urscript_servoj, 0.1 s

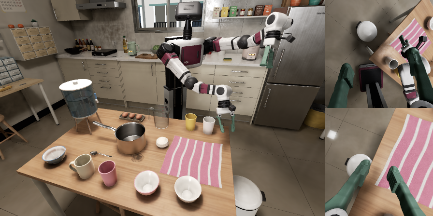R joints 50 -9 51 -19 -74 -122, 644 -140 154, 50 -16 -85, -56 -81 -17, 34. L joints 92 22 33 -147 109 -152, 617 96 460, 23 -24 -94, 22 -93 29, 100. Torso joints 788. Camera 1087 -750 687, -77 39 -50, 47 88 -3
servoj([0.8765, -0.1492, 0.8929, -0.3389, -1.2828, -2.1266]) # right
rq_move(169) # right
servoj([1.6057, 0.3762, 0.5726, -2.5629, 1.8961, -2.6541]) # left
rq_move(0) # left
set_torso([0.788])

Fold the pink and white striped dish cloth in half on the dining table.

servoj([0.9111, -0.1722, 0.8582, -0.3211, -1.4294, -2.1753]) # right
